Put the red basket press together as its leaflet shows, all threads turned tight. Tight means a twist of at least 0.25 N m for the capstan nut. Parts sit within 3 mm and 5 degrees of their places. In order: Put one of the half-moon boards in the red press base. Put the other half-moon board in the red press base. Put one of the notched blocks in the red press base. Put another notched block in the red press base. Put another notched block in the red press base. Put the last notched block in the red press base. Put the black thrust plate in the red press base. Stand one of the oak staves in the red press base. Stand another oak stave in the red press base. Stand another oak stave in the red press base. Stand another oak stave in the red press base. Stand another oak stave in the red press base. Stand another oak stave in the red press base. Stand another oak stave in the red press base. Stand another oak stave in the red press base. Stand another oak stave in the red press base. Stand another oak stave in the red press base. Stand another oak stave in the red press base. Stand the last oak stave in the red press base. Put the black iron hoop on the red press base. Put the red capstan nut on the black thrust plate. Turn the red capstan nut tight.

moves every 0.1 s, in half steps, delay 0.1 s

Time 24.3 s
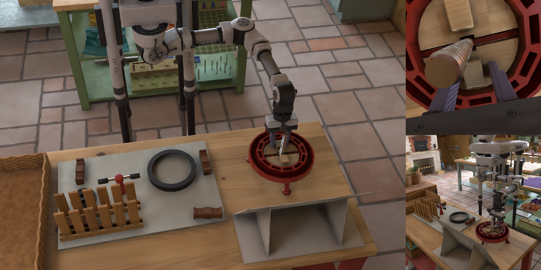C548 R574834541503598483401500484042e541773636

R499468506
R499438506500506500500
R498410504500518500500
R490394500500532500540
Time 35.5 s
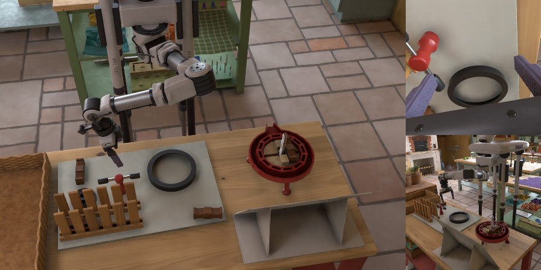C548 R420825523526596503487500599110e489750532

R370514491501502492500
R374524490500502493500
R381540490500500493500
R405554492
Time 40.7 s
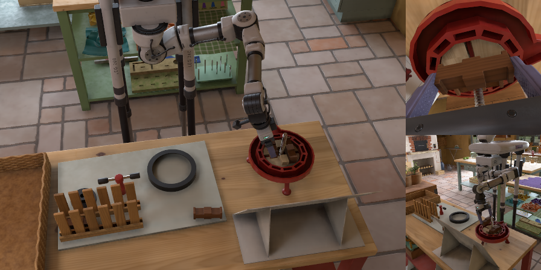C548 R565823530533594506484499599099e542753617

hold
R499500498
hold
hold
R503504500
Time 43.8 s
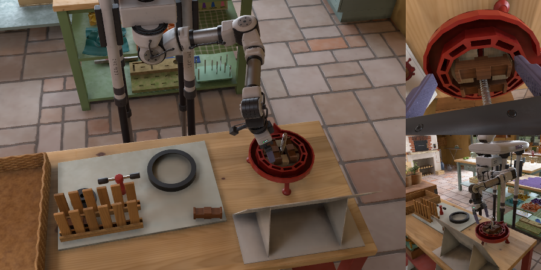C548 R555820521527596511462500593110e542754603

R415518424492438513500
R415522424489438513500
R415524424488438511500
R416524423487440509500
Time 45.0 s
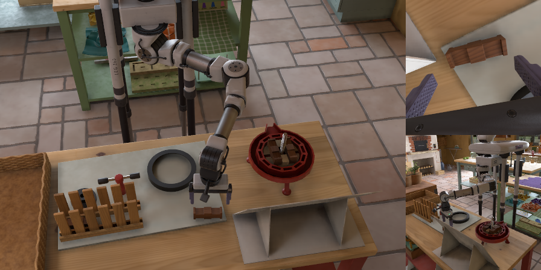C548 R507838477500600500400500499110e531771564

hold
hold
hold
hold
R503522500
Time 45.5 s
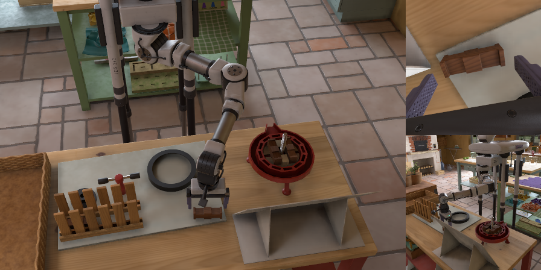C548 R506840476500600499400500498110e531771564

R503542500
R500552500502500499500
R500546500500500497460
R500530500499500498460
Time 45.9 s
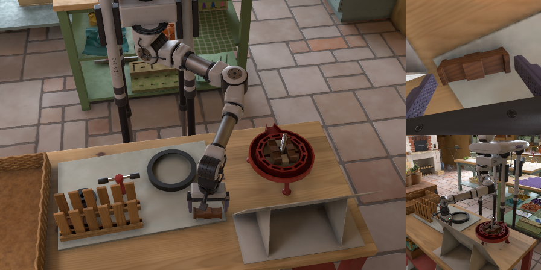C548 R507848476500600500400500498110e530776563

R500510500500500500460
R500502500500500500460
R500500500500500500490
R500500500500500500490
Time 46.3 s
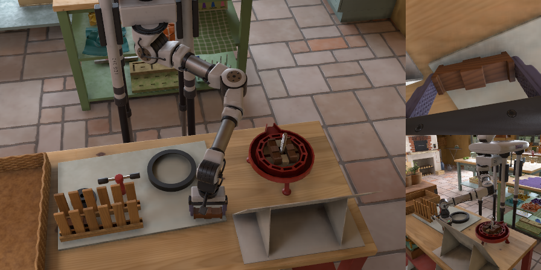C548 R507851476500600500400500498099e530776563

R500496500500500500490
R501476502
R506450505
R527426517500498500500
R548414532500496500500
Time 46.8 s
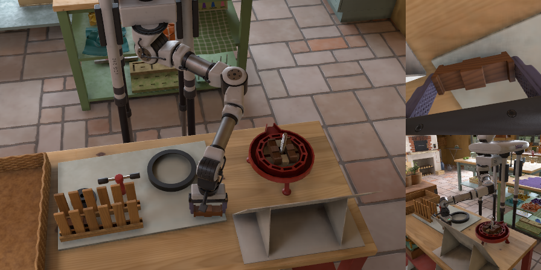C548 R508844477501600499400501498099e532771565

R571418547501496502500
R587430558501494502500
R597446565501494502500
R600456568502494499500
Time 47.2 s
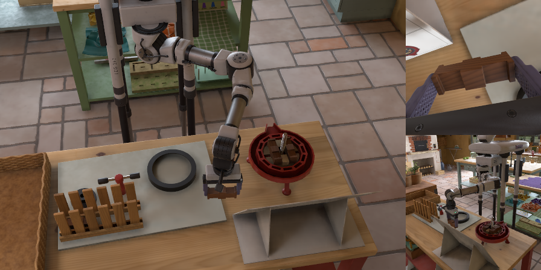C548 R524828487500600499400500494099e538764580

R602462569502494499500
R602462569500494500500
R602464569501494502500
R602464569501494502500
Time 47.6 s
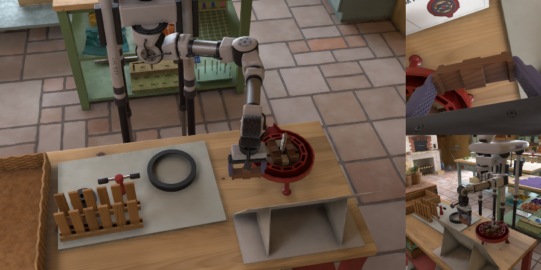C548 R545820502500600500401500490099e542760594

R604470568502494499500
R602478569502494499500
R596494564
R582512554500496500500
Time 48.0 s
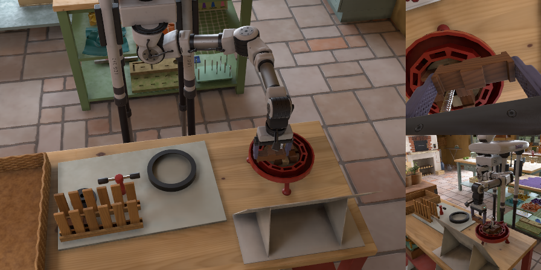C548 R567814516499600500401499486099e543758604

R554532537
R529540519
R510528507
hold
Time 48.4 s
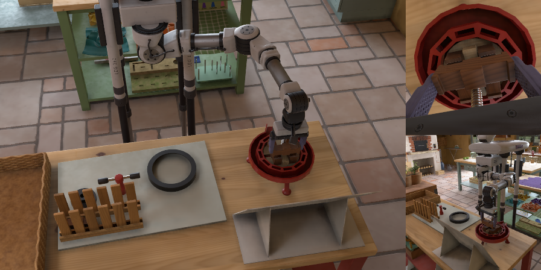C548 R577820523499600500401499484099e544762607

R500502500
hold
hold
R498502504
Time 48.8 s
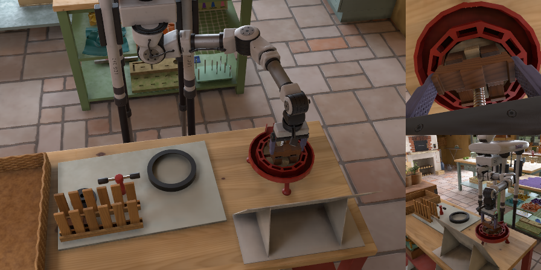C548 R577821523500600500401500484099e544762607

R498504507499500498500
R499506508
R498508507497500500500
R499510506
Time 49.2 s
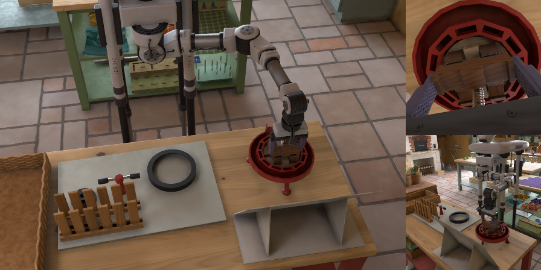C548 R577822524500600500401500484099e544762610

R501512504
R500512503
R500512500
R500510500
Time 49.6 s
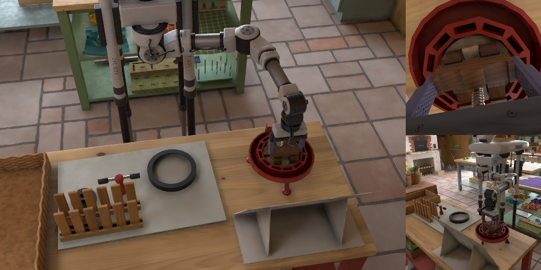C548 R577825525500600499401500484099e544764610

R500510500
R500506500
hold
hold
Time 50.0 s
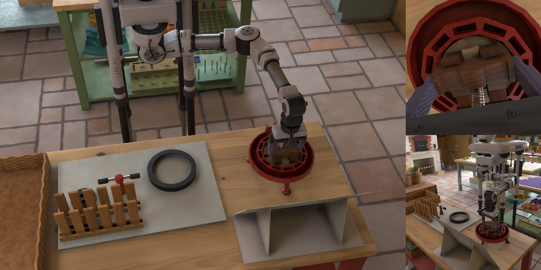C548 R577826525501600499401500484099e544764610

R500504500500500500511
hold
hold
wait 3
R500486500
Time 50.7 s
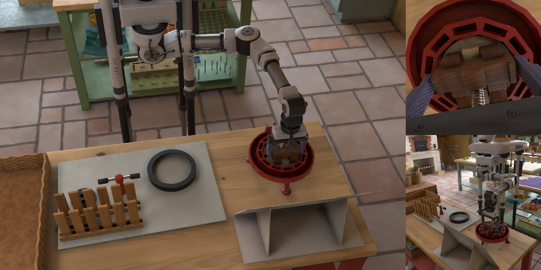C548 R577826525500600499401500484110e544764610

R500462500
R488442494500498500500e498478494
R467436485500494500500
R437444472500484500460
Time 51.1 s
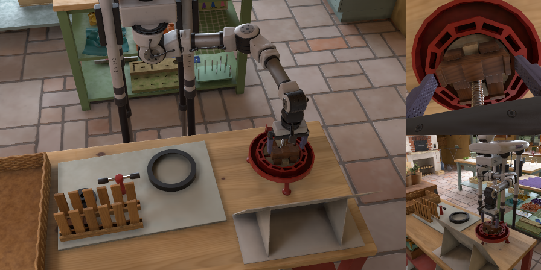C548 R575818524500600499401500483110e544760610

R409456460501472502460
R390472451501464502460
R383484449501458502500
R382492447500456500460
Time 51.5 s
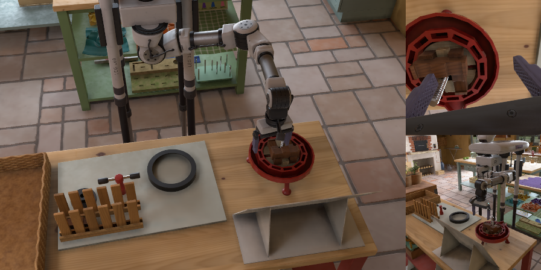C548 R555810515500600499407500463093e542754605

R381494446500454500460
R381496446500454503465
R382494447500456503500
R382494447500456500500
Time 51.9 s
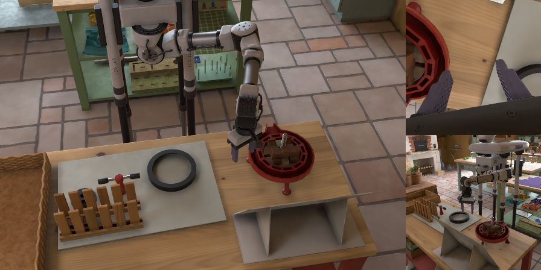C548 R530808504500600499424500435047e539750594

R381494446500454500500
R381494446501454502500
R384494446500454503500
R384494446498456501500e461488422
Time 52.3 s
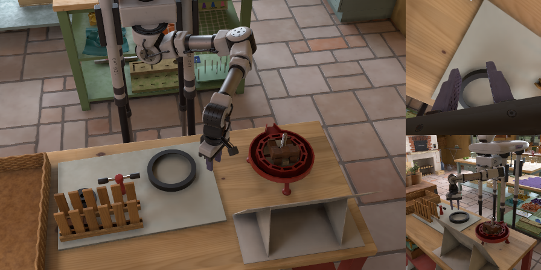C548 R505807493500600500449500414036e533745577

R382496447500456500500e453490418
R381494446500454500500e446490416
R381494446500454500500
R382496447498456501500
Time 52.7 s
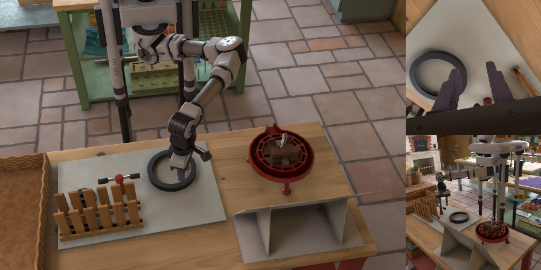C548 R480806482500600500480500402036e522743560

R382498447498456501500
R385502448498458501500
R388510448500466500500
R409522457500476500500
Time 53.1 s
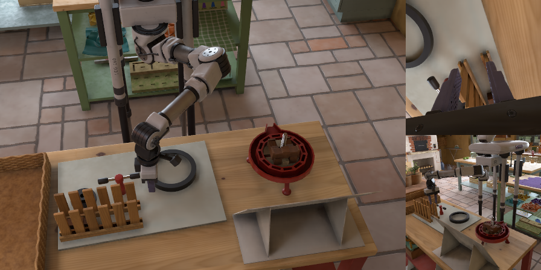C548 R456806471500600500511500401036e505742544

R440532472498488501500
R472530486498496501500
R489516495
hold
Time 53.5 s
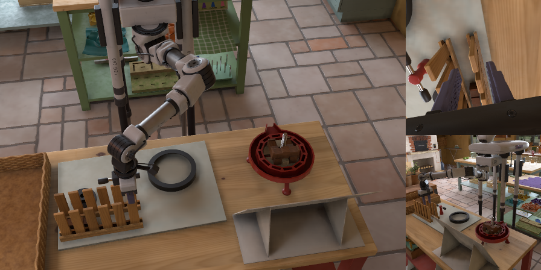C548 R444812466500600500519500402036e499746538

hold
hold
R500514500
R501530502500500497500
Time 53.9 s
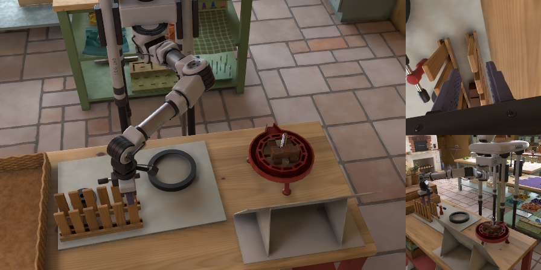C548 R444813466500600499519499402036e499746538

R501544502
R498548501
R498544501
R500536500500500500464
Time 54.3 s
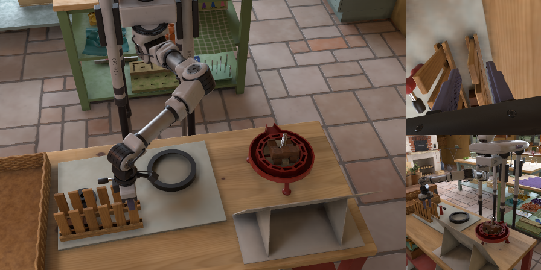C548 R444822466501600500519500402036e499750537

R500520500
R500508500
hold
hold
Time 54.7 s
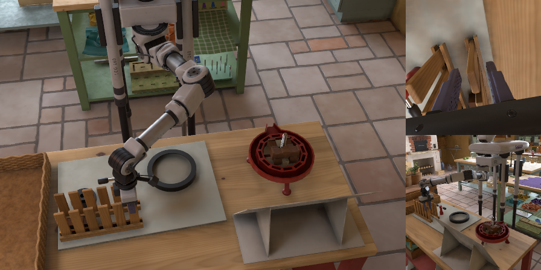C548 R444825466501600500519500402025e499751537

hold
hold
hold
R500496500
R500476500
